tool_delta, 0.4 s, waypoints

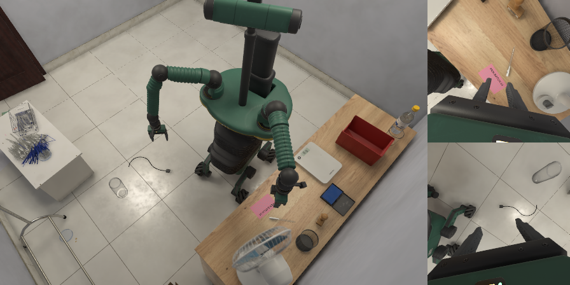R -387 1696 1070, 0 100 1, -100 0 -6, 88. L 282 1287 471, 0 100 0, -17 0 -98, 40. Base. Camera 1918, -1 85 52, 100 1 0

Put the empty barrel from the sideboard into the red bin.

R500500500500500500500 L500500500500500500500 B500521496
